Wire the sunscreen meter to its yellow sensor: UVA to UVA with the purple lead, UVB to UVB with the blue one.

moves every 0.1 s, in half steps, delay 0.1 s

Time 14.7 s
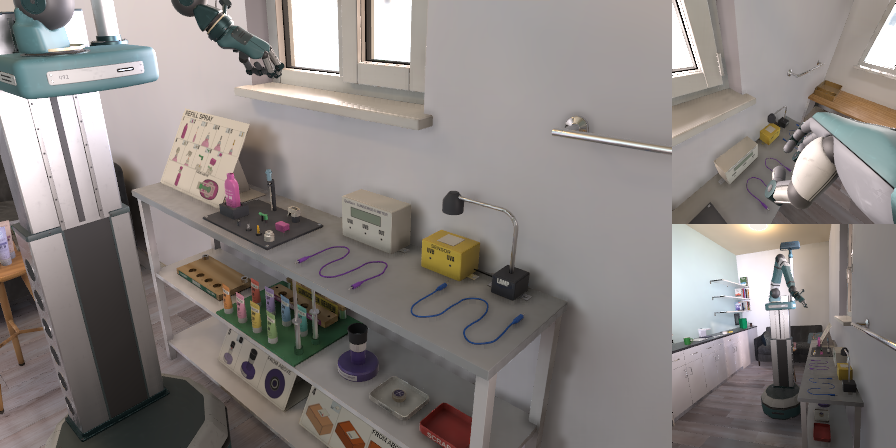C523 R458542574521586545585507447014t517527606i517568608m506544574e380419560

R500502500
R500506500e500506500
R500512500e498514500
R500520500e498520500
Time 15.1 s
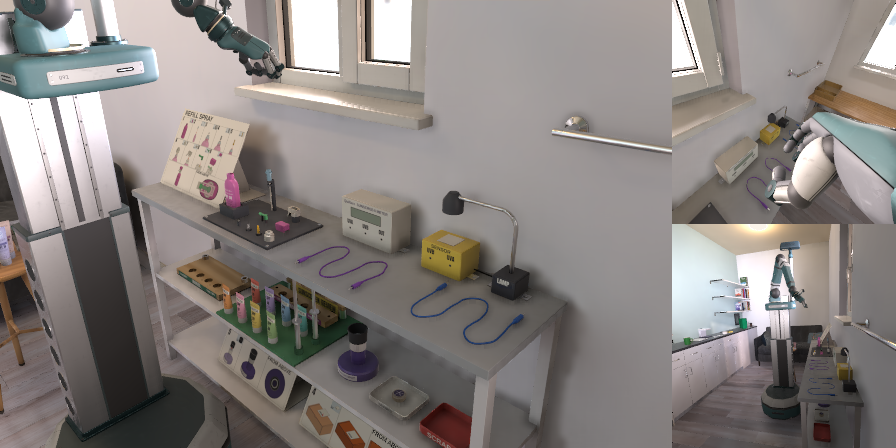C523 R458543574521586546585507447014t517527606i517568608m506544574e380420560

R500526500e498528500
R500532500e498534500
R500538498e500538500
R500546498e506542500
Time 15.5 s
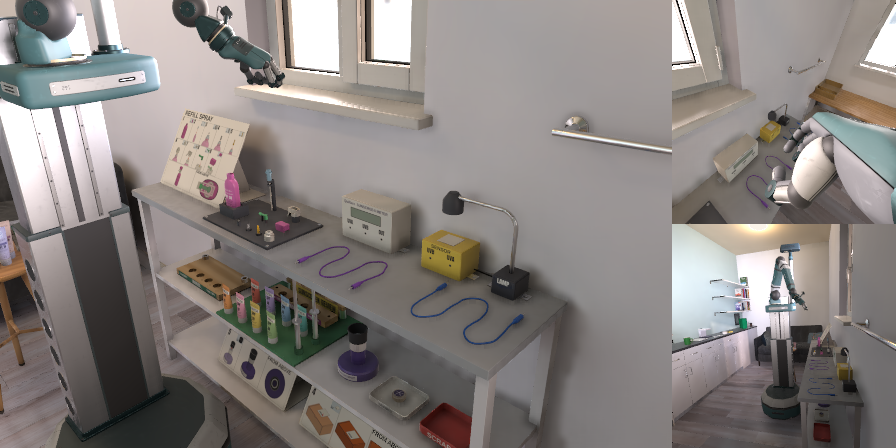C523 R458550574521586546585507447014t517527606i517568608m506544574e380427560

R500552500e510546501
R500550500e508546501
R500542500e500542500
R498540500e500542500
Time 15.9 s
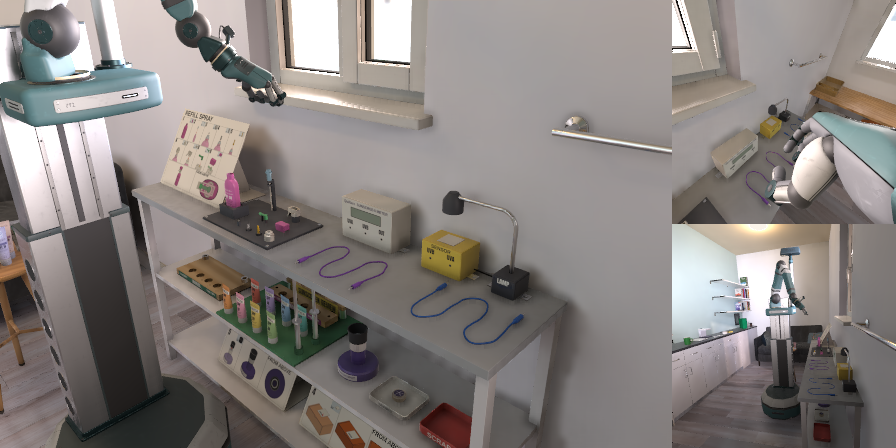C523 R458561574521586545585507447014t517527606i517568608m506544574e382437560

R498540500e500540500
R500538500e498540500
R500540500e498540500
R500540500e500542500
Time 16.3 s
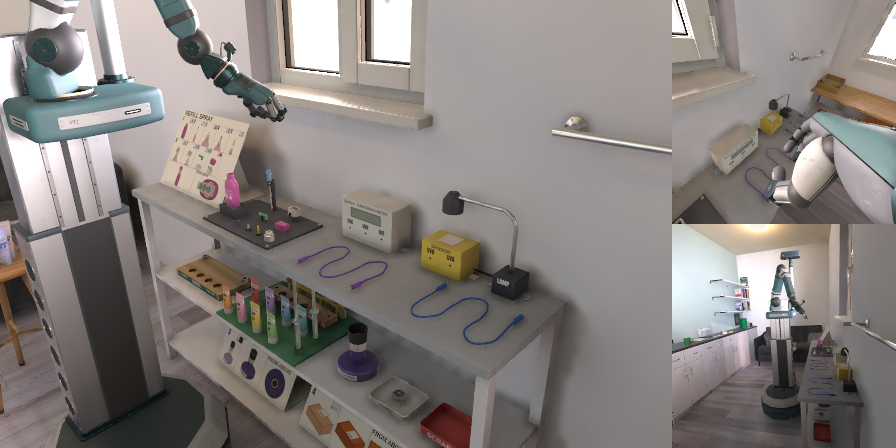C523 R458570574521586546585507447014t517527606i517568608m506544574e382446560

R500538498e498540500
R500540498e500540500
R500542500e502540500
R500540500e500540500
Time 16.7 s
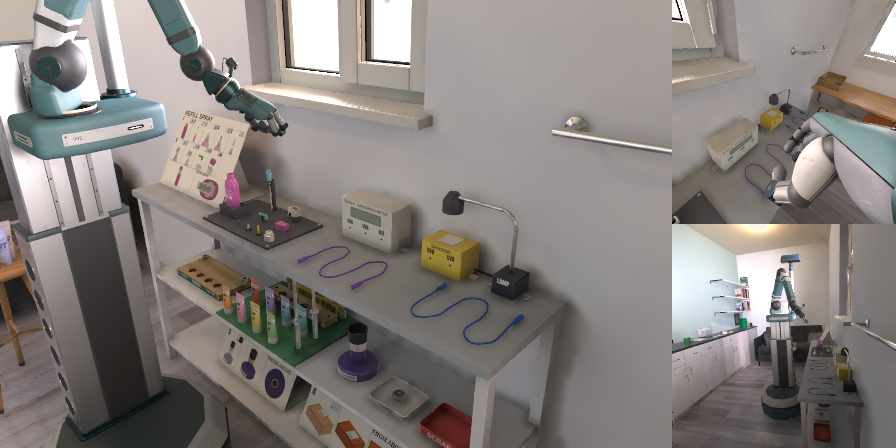C523 R458578574521586545585507447014t517527606i517568608m506544574e382453560

R500540500e500540500
R500540500e500540500
R500540500e500540500
R500540500e498540500
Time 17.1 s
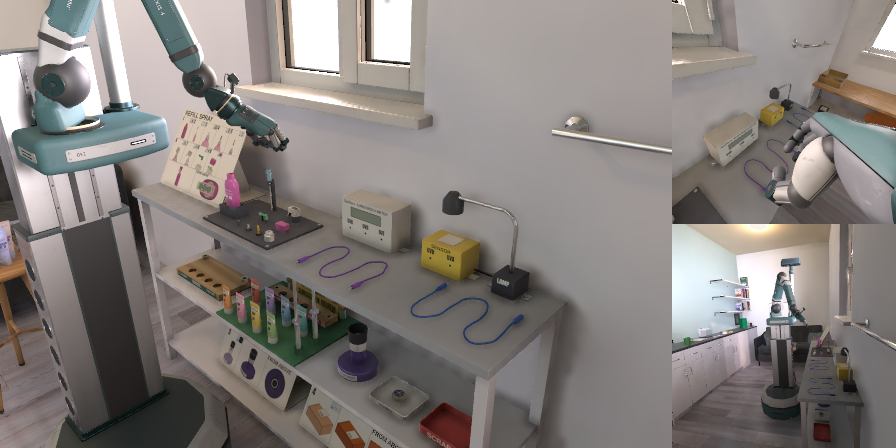C523 R458587574521586546585507447014t517527606i517568608m506544574e382462560

R500542500e500542500
R500540500e498542500
R500542498e500542500
R498540498e500540500
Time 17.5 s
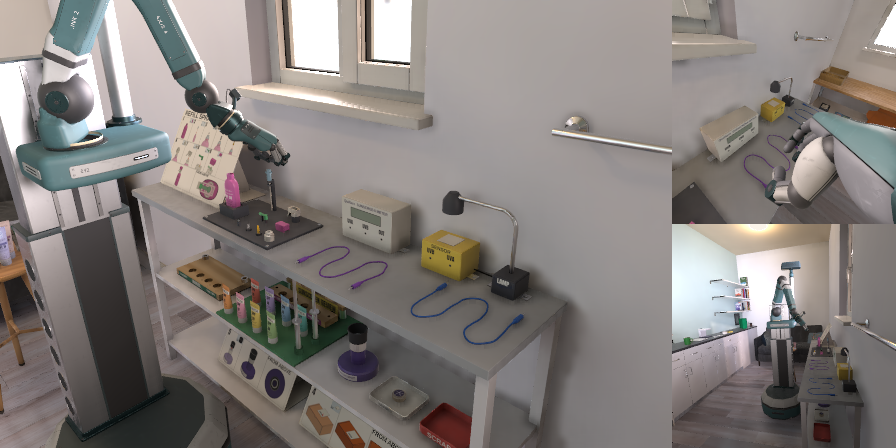C523 R458596574521586546585507447014t517527606i517568608m506544574e382471560

R498538500e498538500
R500540500e500540500
R500540500e498540500
R500540500e498540500
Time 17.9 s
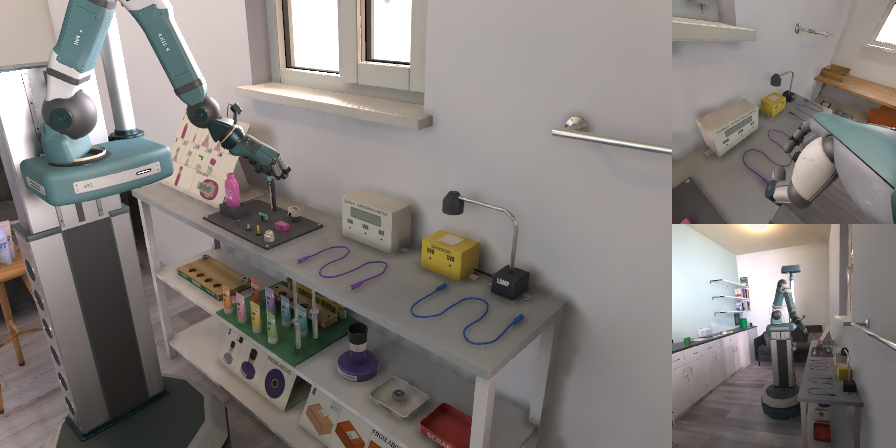C523 R458605574521586545585507447014t517527606i517568608m506544574e382480560

R500540500e500540500
R500540500e500540500
R500540500e500540500
R500538500e498540500
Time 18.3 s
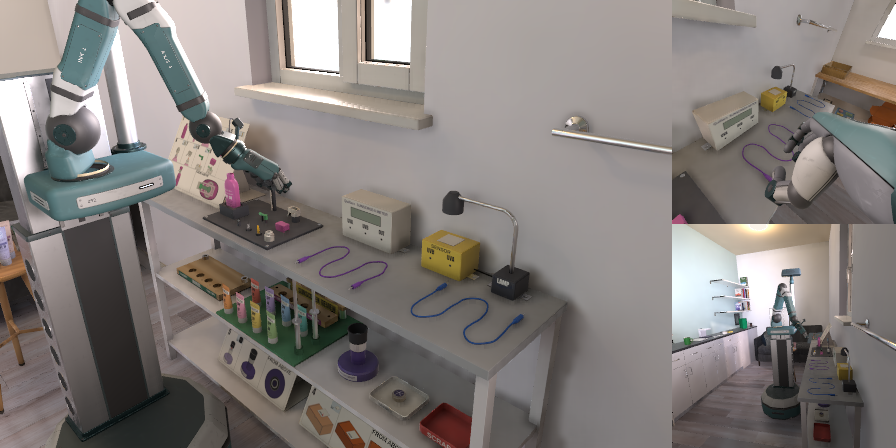C523 R458615574521586546585507447014t517527606i517568608m506544574e382491560

R500542500e502542500
R500540498e500542500
R500542498e500542500
R500540500e500542500
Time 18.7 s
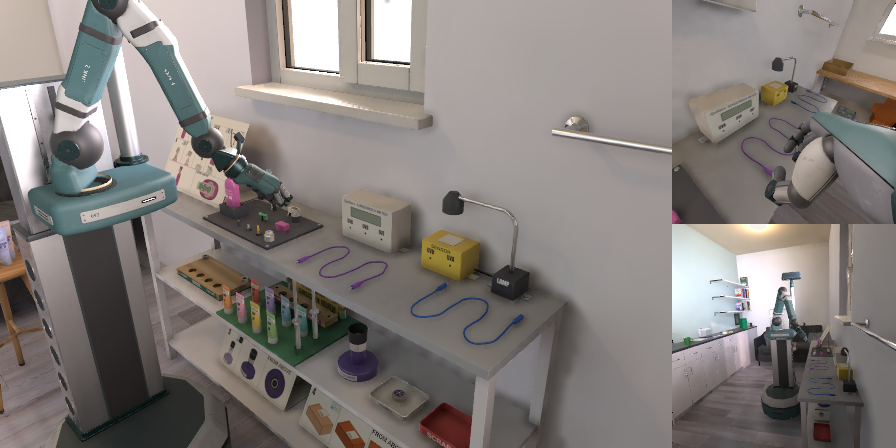C523 R458624574521586545585507447014t517527606i517568608m506544574e382500560

R500538500e498540500
R500534500e494538500
R500530500e488536499
R500522500e492528499
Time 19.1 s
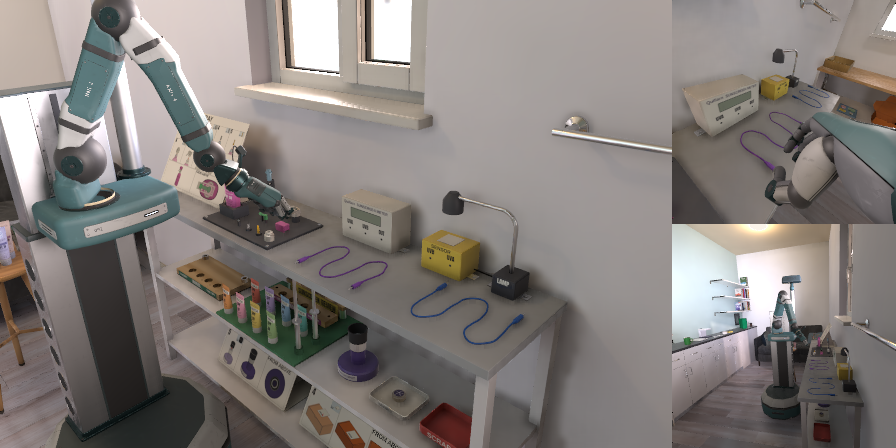C523 R458631574521586545585507447014t517527606i517568608m506544574e381507560

R500514500e498516500
R500508500e502508500
hold
R498502500
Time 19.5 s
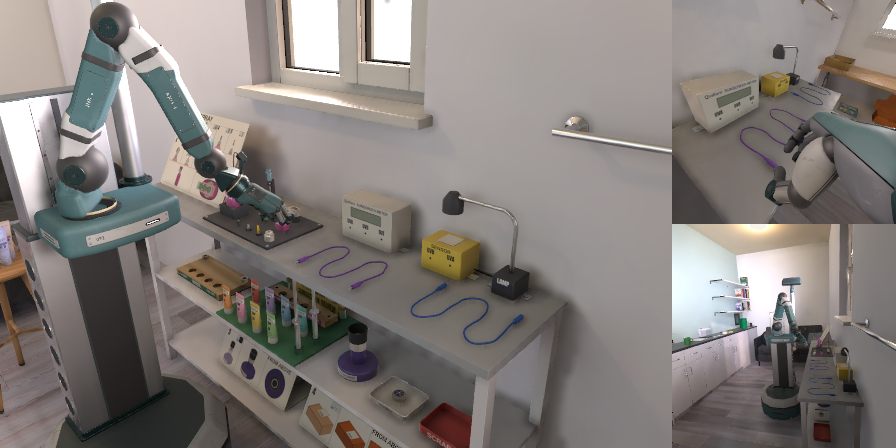C523 R458634574521586546585507447014t517527606i517568608m506544574e380511560

hold
hold
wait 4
R508506497491490507500
R516510495479478514500
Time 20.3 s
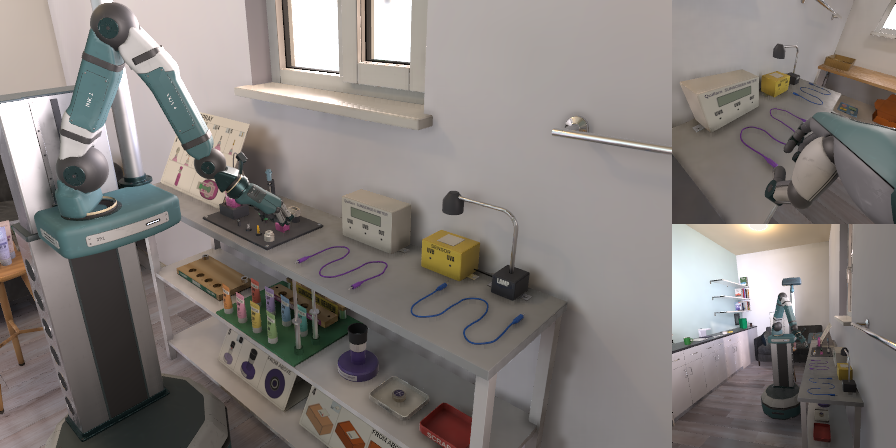C523 R458635574520587545585507448014t517527606i517568608m506544574e380511560

R522514494468462521500
R524514494460448527500
R524514494458440531500
R522510496462434533500
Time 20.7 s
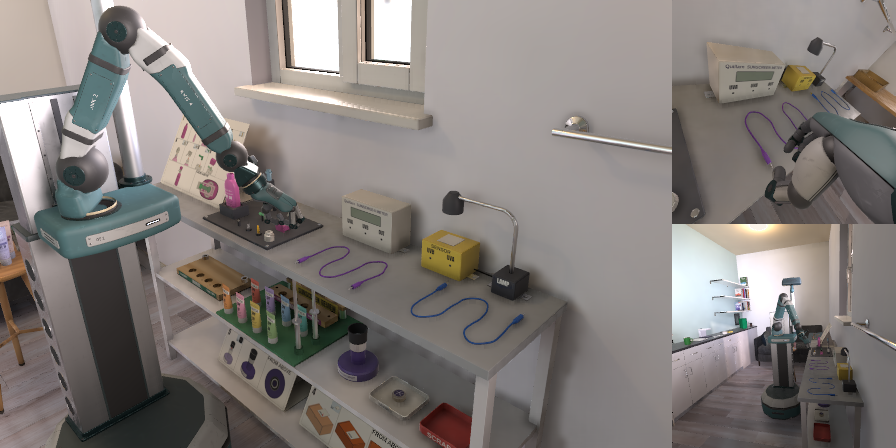C523 R462639572489598519597515481014t517527606i517568608m506544574e386514560

R518508497466430533500
R514508499470428532500
R512508499474428532500
R512508499481426534500
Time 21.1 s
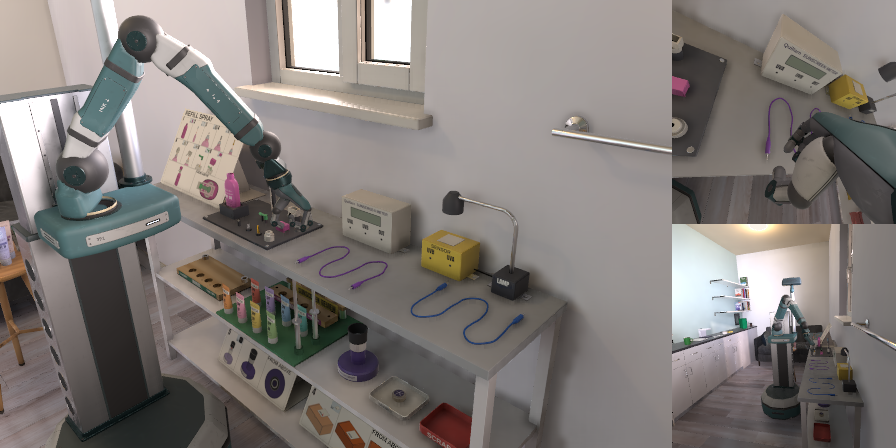C523 R464640570464592483588539526014t517527606i517568608m506544574e395519562

R512508501485424533500
R512510501489424533500
R512510499493424535500
R512508499499424534500
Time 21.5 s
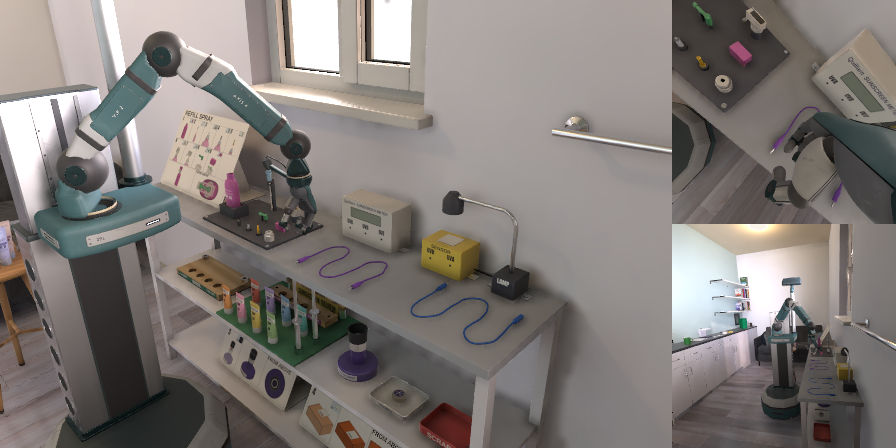C523 R467641569461581456555559559014t517527606i517568608m506544574e403526564

R510508499503424534500
R510510499507426536500
R510510497511426537500
R510510499517426539500
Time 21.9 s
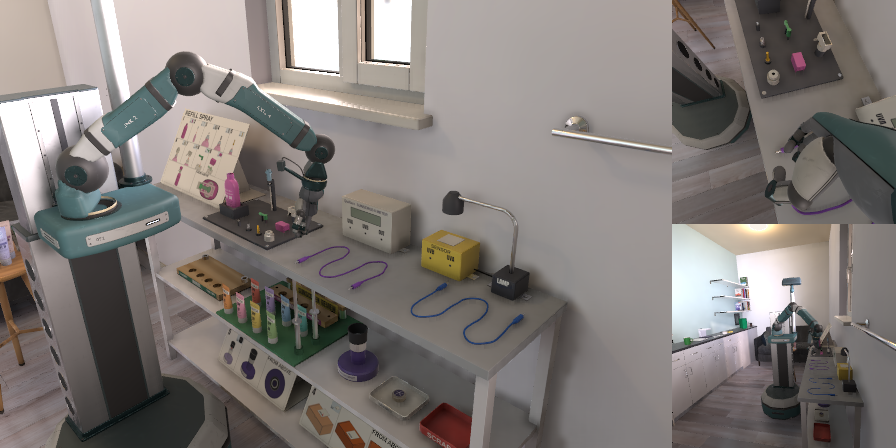C523 R470643568472573438497564577014t517527606i517568608m506544574e413538567

R510510499521428538500
R510512499525432540500
R514514499529436540500
R518518499533440540500
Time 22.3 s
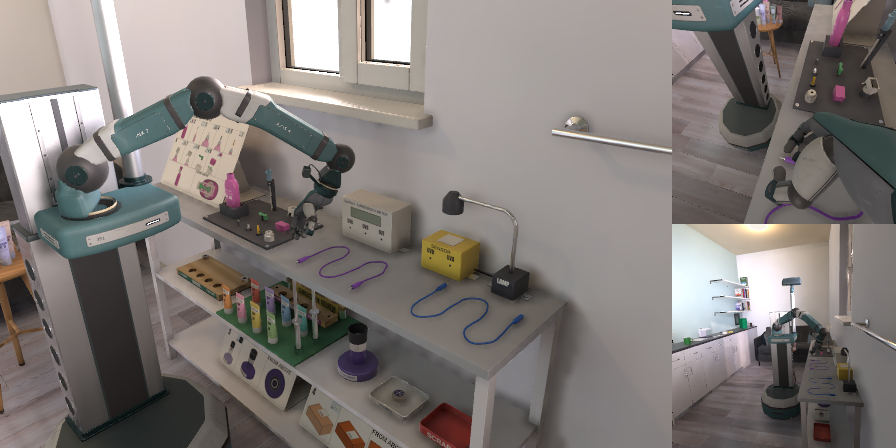C523 R473646567484579441435537566014t517527606i517568608m506544574e424556569

R520524500533448536500
R516528503528460530500
R507530508518476519500
R497530510507490508500
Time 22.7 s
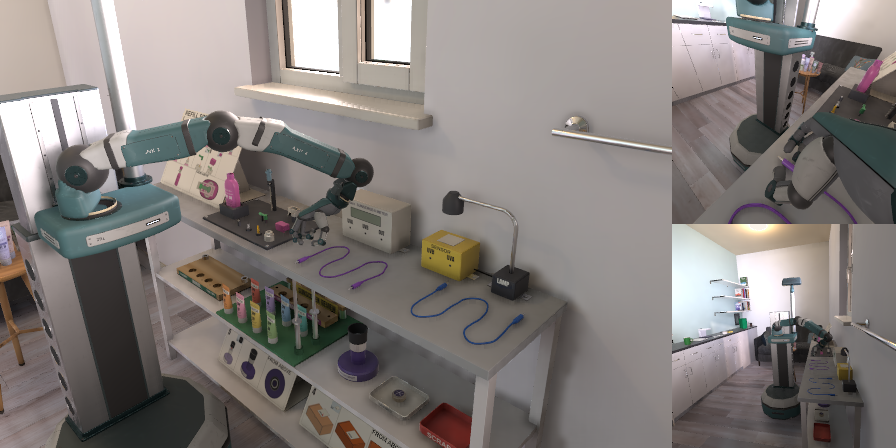C523 R476652567482586453412508547014t517527606i517568608m506544574e429575570

R495518508
R498506504500498500500
hold
hold
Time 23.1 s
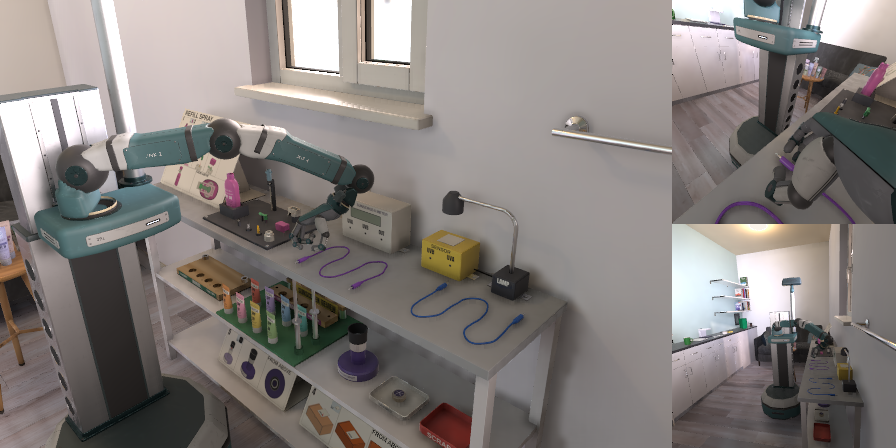C523 R476654569482586453411506545014t517527606i517568608m506544574e430577570

hold
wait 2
R491516509496502500500
R483534515494502502500
R483540515494502502500
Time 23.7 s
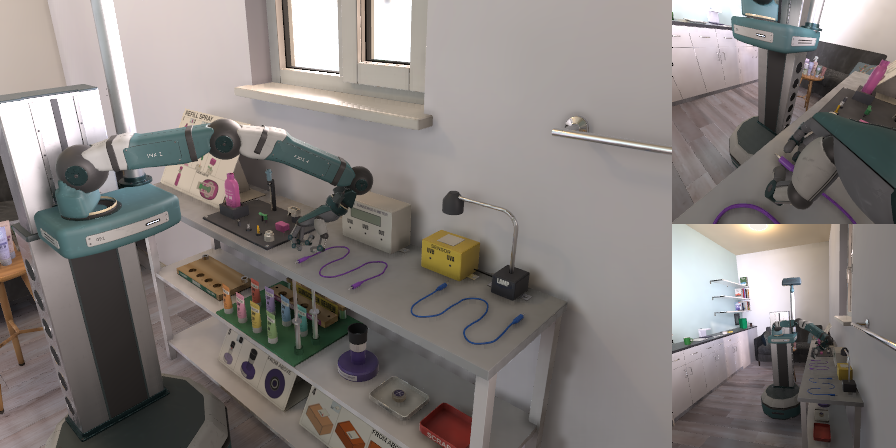C523 R474658570481585451411507546014t517527606i517568608m506544574e430578572

R487538511496502502500
R492530507498500502500
R498524502
hold
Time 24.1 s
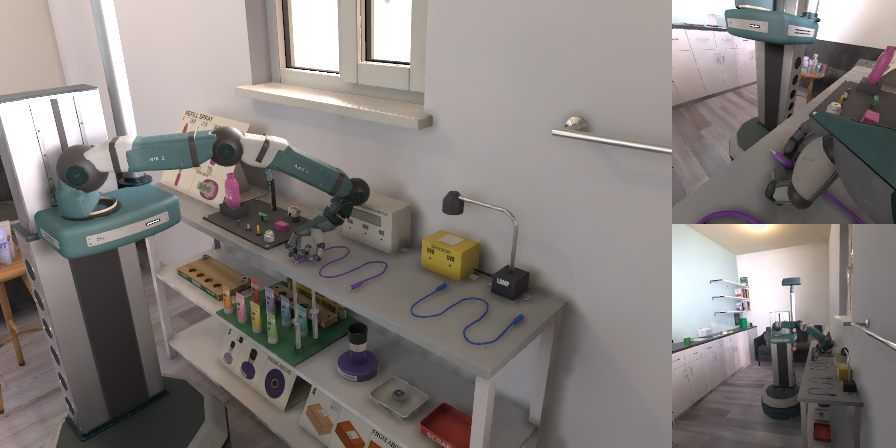C523 R472664572480584449411507546014t517527606i518568607m506544574e430583573

hold
hold
R500506500
Rt501505500i500496501
hold
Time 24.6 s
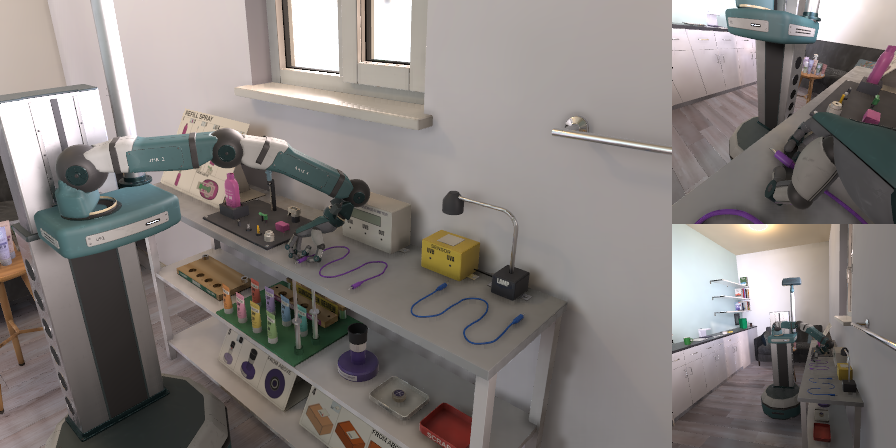C523 R472664572480584449411506546014t517527606i518568607m506544574e430584573

Rt500504500
Rt500502500i500496501
R500506502
Rt500501500i500496501
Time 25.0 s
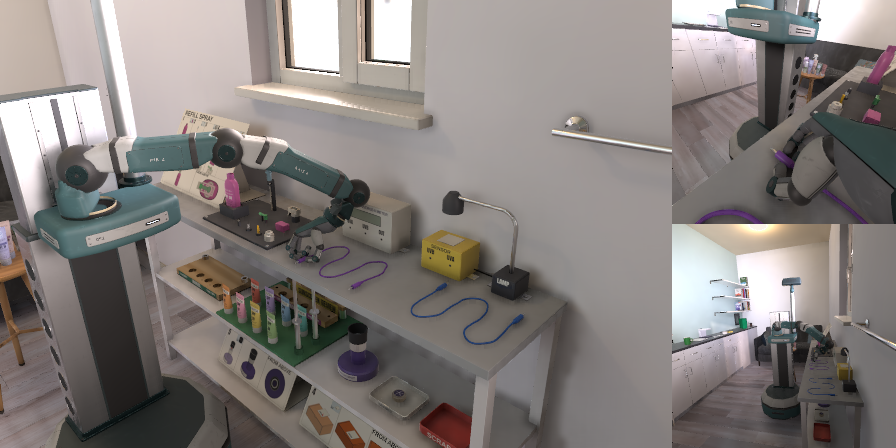C523 R472664572480584449411506546008t518531606i518564607m506544574e430584573

Rt500502500i500497501
Rt500503500i500497501
Rt500503500i500497501
Rt500503500i500497501
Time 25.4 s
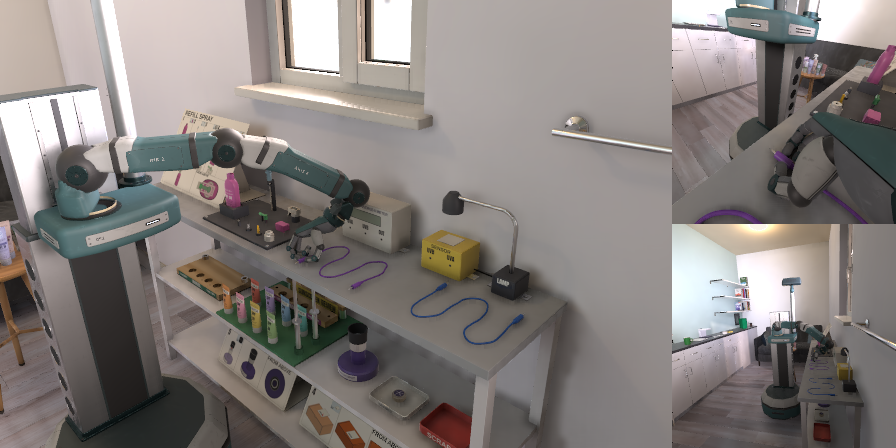C523 R472664572480584449411506546003t518534606i519560607m506544574e430584573

Rt500498500i500501501
Rt500502498i500498499m500500499
Rt501507496i501494497m500500497
Rt501512494i501490496
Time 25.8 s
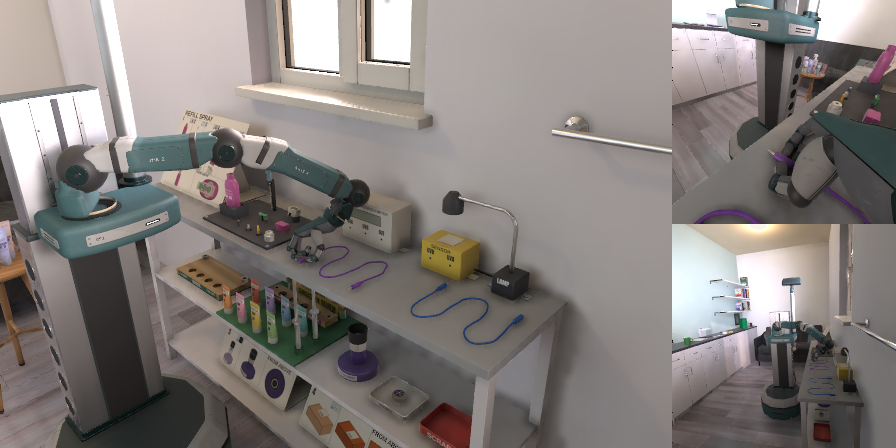C523 R472664572480584449411506546002t518535606i519558606m506544574e430584573

Rt501510495m500500497
Ri502491496m500500497
Rt501510495i502490495m500500497
Rm500500497
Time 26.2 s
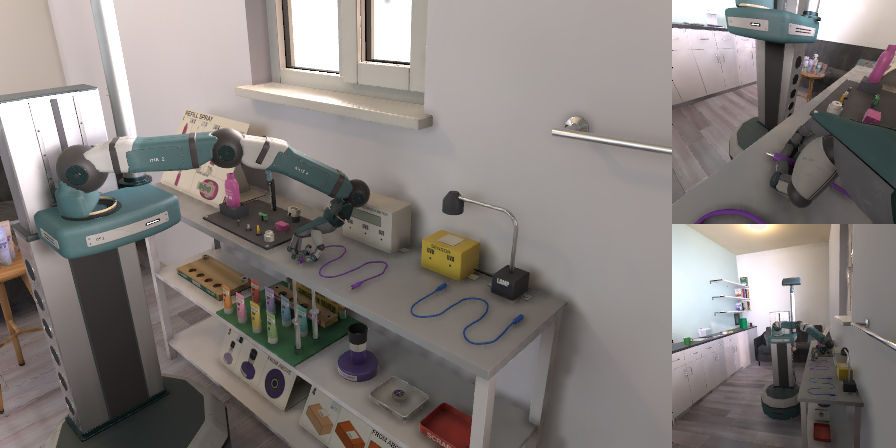C523 R472664572480584449411507546000t518537605i519557606m506544570e430584573

Rm500500497
R498502500
R498490500m500500497
R498474498
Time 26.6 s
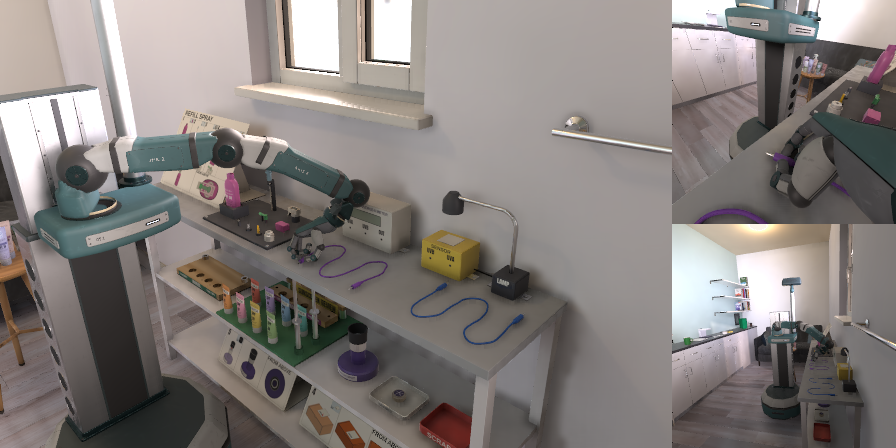C523 R472664572480584449411507546000t517537605i519557606m506544567e430583573

R498458498498502498500t501506497i501493496m500500497
R500452500494506496500t501503499i501496498m500501498
R509452509485516489500
R517456517474530480500m500501499
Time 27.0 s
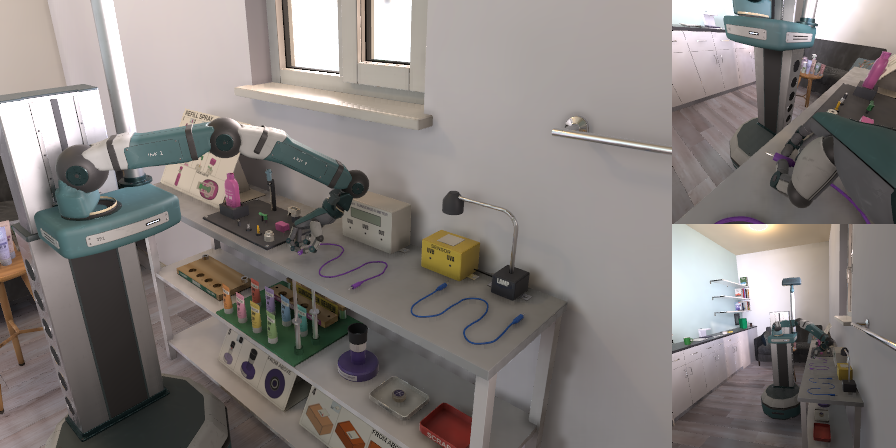C523 R472655572480583447414510549000t518537605i519557607m506544563e429574573

R522466520468540474500i501495498
R522476520466546473500
R519486517468550472500
R515492513470552472500
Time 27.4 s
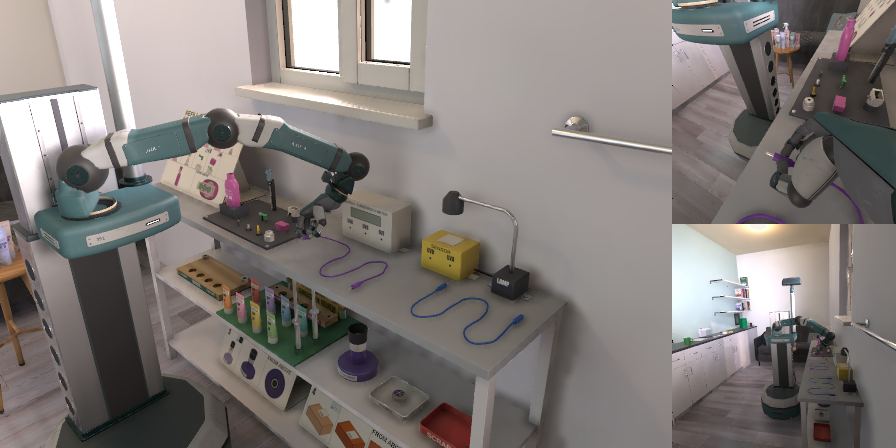C523 R476649576478573436433536565000t518536606i519557607m506545563e428571575

R513494509472554472500
R513496507476556472500t501505498i501495497
R510498505478556474500t501506498i501493496
R508498503480558474500t501507497i501492495
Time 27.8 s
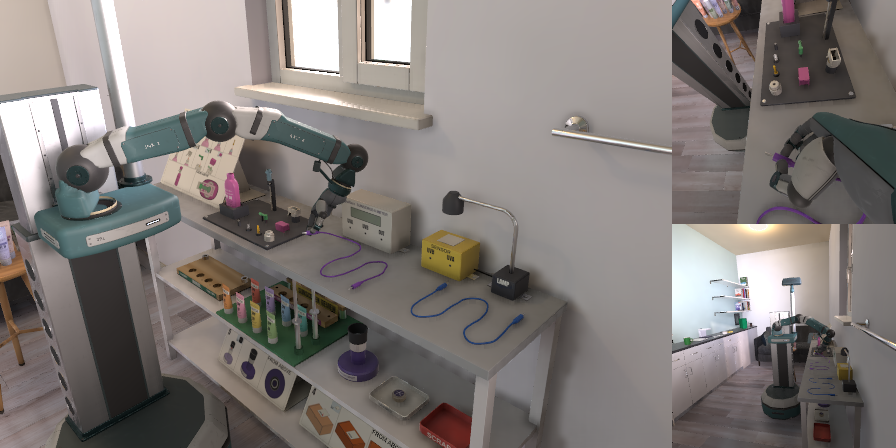C523 R479647579463564433478564574000t518536606i519557607m506545563e426565575

R508500503482558473500t501508496i501491494
R510498503484560475500t501510495i501490494
R510498505486560477500i502489493
R508500505488560477500t502511495
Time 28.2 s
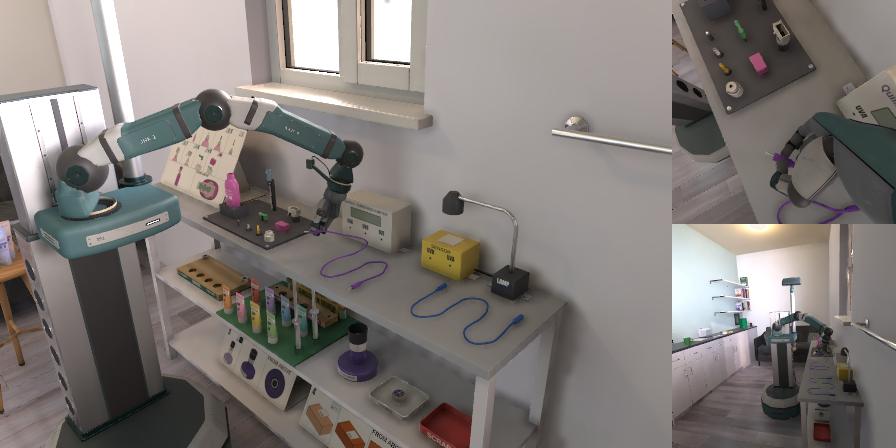C523 R480647580446564445523574564000t517536606i518557607m506545563e424557573

R506498504490562477500
R506496504492562477500
R508498505494562476500
R507500508496562476500
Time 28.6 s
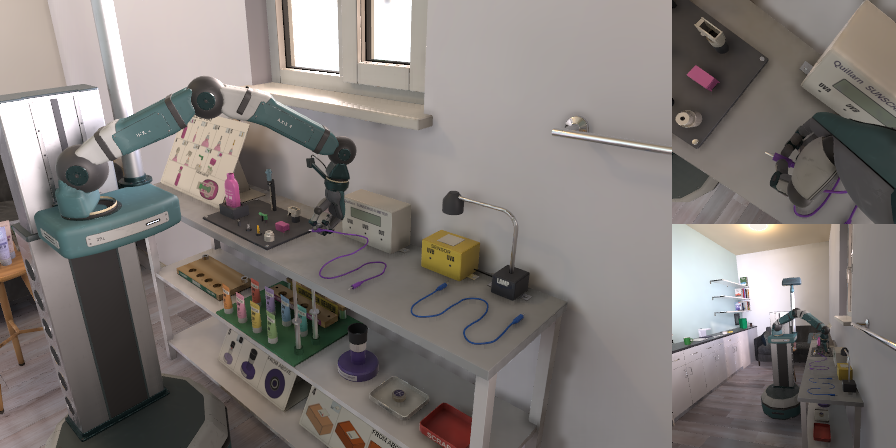C523 R481647582438570465556571542000t518537606i519557607m506545563e421551571

R507498508498564478500
R507498508502564480500
R507500508504562480500
R505500508506562479500
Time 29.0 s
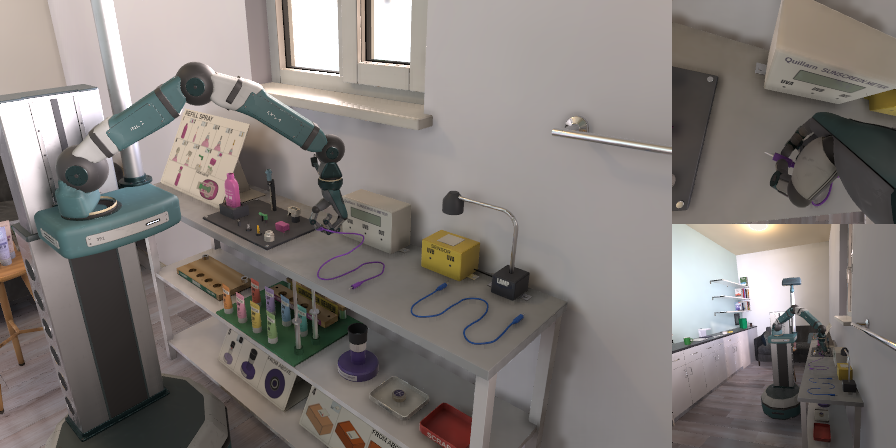C523 R483647585441581498581559503000t518537606i519557607m506545563e416541569

R505498508508564479500
R507500508510564479500
R509504509515562481500
R511508513517562481500t501509496
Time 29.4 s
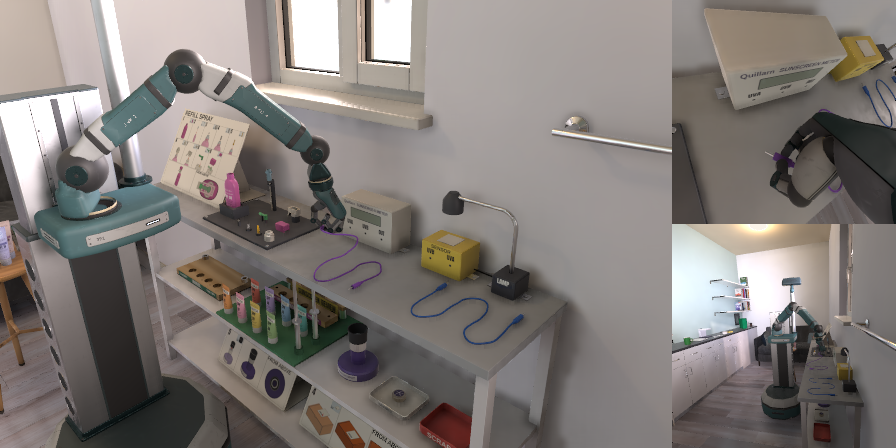C523 R485648588461587528582547467000t518537606i519557607m506545563e411535568

R516518519519560480500t501508497i502490494
R518526523521556482500t501509496i502489493
R522530526521548484500t502510495
R526530528519538486500
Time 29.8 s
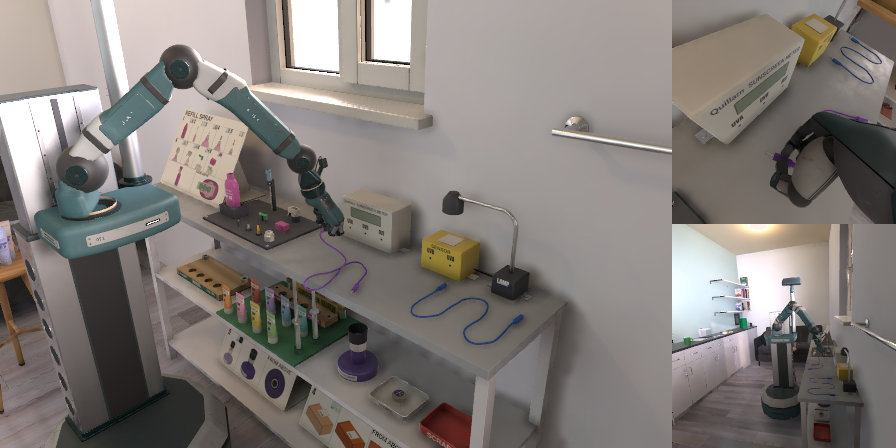C523 R490651593487586550569544443000t517537606i519556607m506545563e410534569

R526524526511522493500
R524514522506508498500i502489492
R513506513t501507497i502492494
Rt500504499i499494496
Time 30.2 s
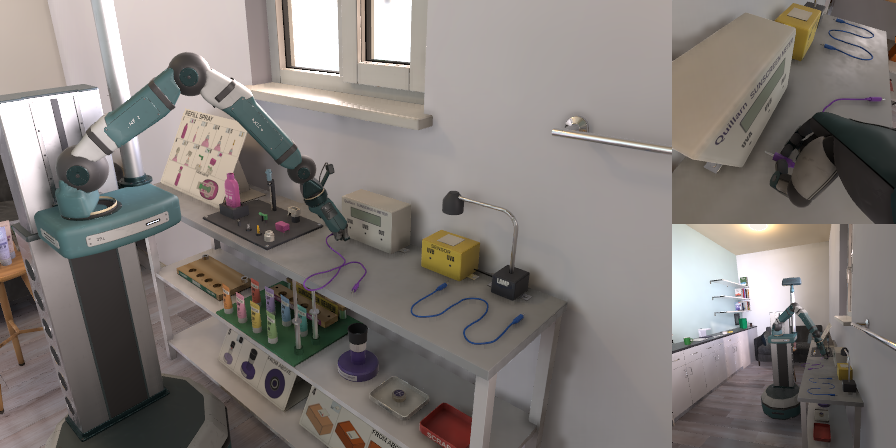C523 R496656600502581559560546435000t518536607i523556607m506545563e414539572

Rt501504498
hold
hold
hold
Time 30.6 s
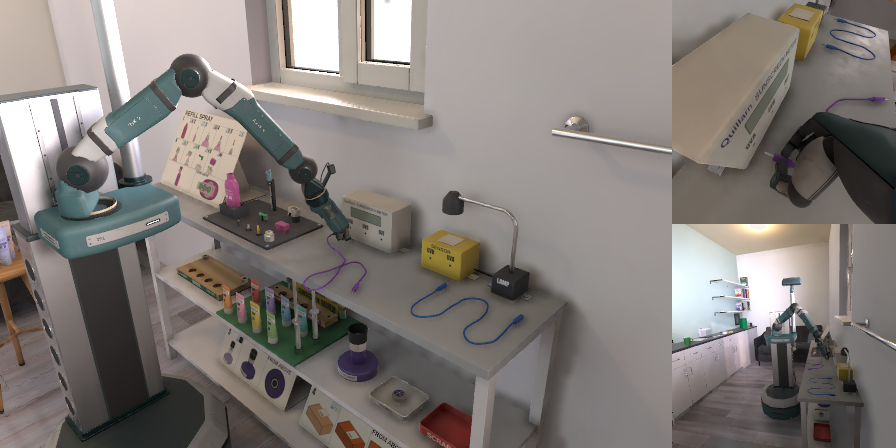C523 R496656600502581559560546435000t517536607i519556607m506545563e414539572

hold
hold
R508500503
R515502509500500502500
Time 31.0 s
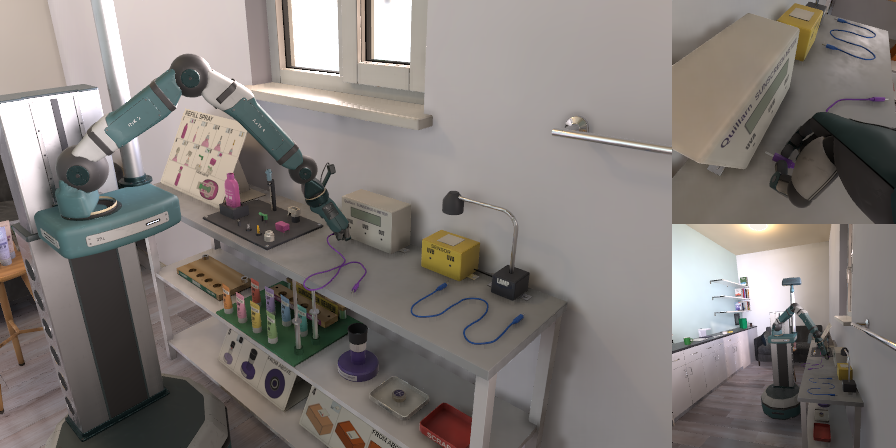C523 R497656600502581559561546435000t518536607i519556607m506545563e414540573

R515502509498500504500
R513502507
R511500507500500502500
R509500507
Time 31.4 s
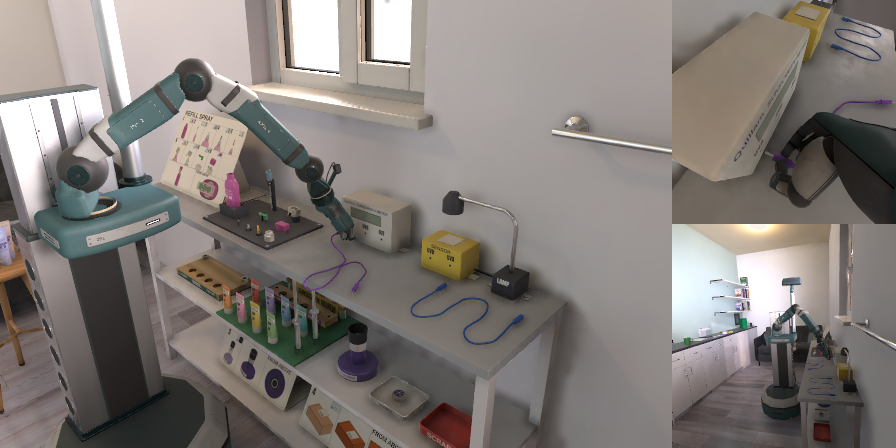C523 R500657602500581559560547435000t518536607i519556607m506545563e416543574

R506500506500498500500
R506500506
hold
hold
